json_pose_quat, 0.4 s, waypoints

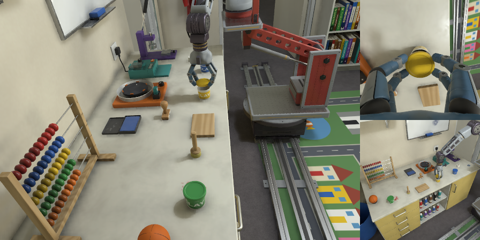R 484 643 84, 0 -1 -100, -98 19 0, 48, tips 19 -32 146, 18 33 146, -18 33 146, -18 -33 146. Base. Camera 420 1680 633, 15 -80 -58, -99 -10 -12
{"arm": {"position": [0.484, 0.643, 0.084], "rotation": [0.004, 0.636, -0.772, 0.001], "gripper": 0.048, "thumb": [0.019, -0.032, 0.146], "index": [0.018, 0.033, 0.146], "middle": [-0.018, 0.033, 0.146], "ring": [-0.018, -0.033, 0.146]}, "base": [0.000, 0.000, 0.000]}

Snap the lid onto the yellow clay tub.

{"arm": {"position": [0.483, 0.642, 0.078], "rotation": [0.002, 0.636, -0.772, 0.001], "gripper": 0.034, "thumb": [0.019, -0.007, 0.138], "index": [0.018, -0.003, 0.133], "middle": [-0.018, -0.004, 0.133], "ring": [-0.018, 0.004, 0.133]}}
